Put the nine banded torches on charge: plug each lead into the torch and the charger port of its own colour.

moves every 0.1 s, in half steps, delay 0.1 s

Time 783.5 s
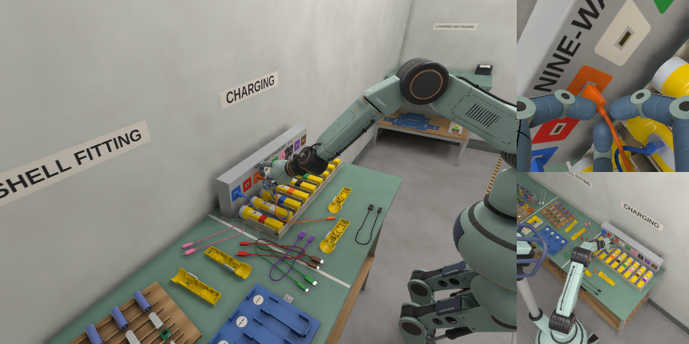C532 R501642464440560553555579473017t500484633i514508633m486508633e600544422

R502498498
R515484485i499500500
R531470473
R539460466497504494500
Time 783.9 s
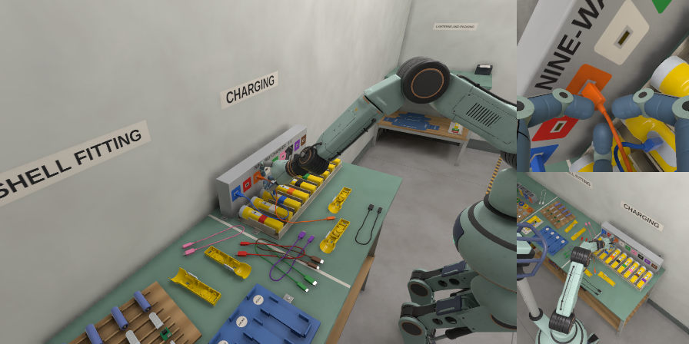C532 R502641462440560553555579473019t500483633i515509633m485509632e601542421

R539460466493508485500
R535464469490512481500
R533470469488516479500
R539476468484518474500
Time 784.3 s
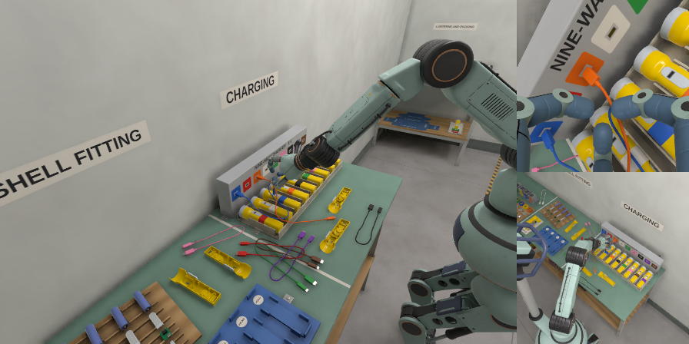C532 R511633455448567553559573467018t500483633i514509633m485509632e607532417

R548486464481522472500
R543498472475530471500
R536508479469540471500
R532514483466550475500
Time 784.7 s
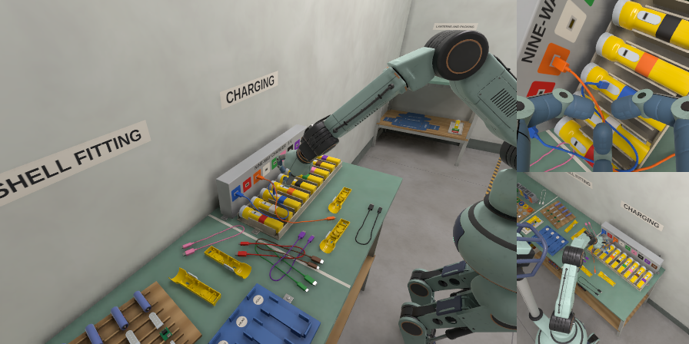C532 R522630448476584548563552442018t500483633i514509633m485509632e608529414

R530518483468556479500
R530518485469558487500
R529518487473562493500
R529518487478564498500
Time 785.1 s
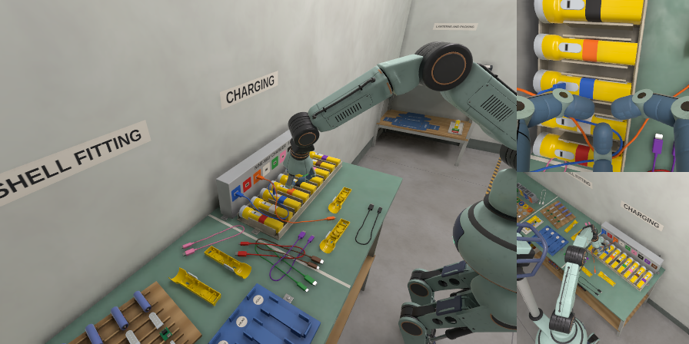C532 R529634444504595531537527411018t500483633i514509633m485509632e604535417

R529518489482564502500
R529516487487566505500
R529516487493568505500
R529518487499566506500
